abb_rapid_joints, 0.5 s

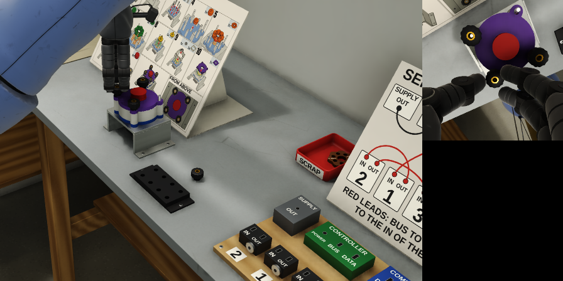R joints 131 17 -118 122 -57 26 -40, 592 15 136, 0 0 -100, -61 -79 0, 16, tips 0 -20 177, 15 19 178, -15 19 178. Torso joints 546. Camera -159 -977 832, 60 57 -56, 71 -70 5
MoveAbsJ [131.2,17.3,-118.1,122.0,-57.4,25.7,-40.2], vmax, fine, tool0;
g_MoveTo 16.5;
Set_thumb [0.0,-20.2,176.9];
Set_index [15.2,18.6,177.9];
Set_middle [-15.2,18.9,178.0];
Set_torso [545.8];

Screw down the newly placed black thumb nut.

MoveAbsJ [134.4,15.7,-122.0,122.4,-52.4,26.7,-95.7], vmax, fine, tool0;
g_MoveTo 17.0;
Set_thumb [0.0,-20.2,177.0];
Set_index [15.2,19.6,177.8];
Set_middle [-15.2,19.6,178.2];
